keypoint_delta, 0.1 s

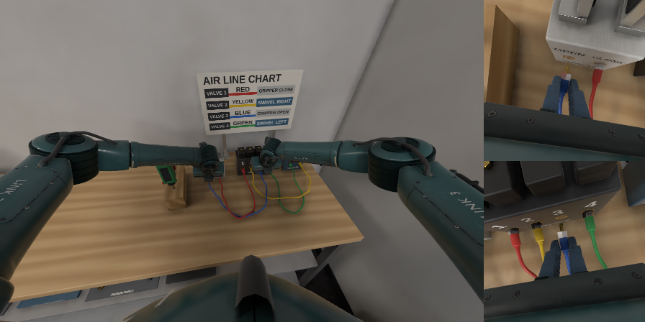R 86 503 517, -7 90 43, 99 0 15, 14. L -142 503 483, -18 89 43, 98 12 16, 14. Base. Camera 562, 0 65 76, 100 0 0

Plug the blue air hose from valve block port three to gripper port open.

R500501517514499504487499499 L494501516486498498513501502 B500500500
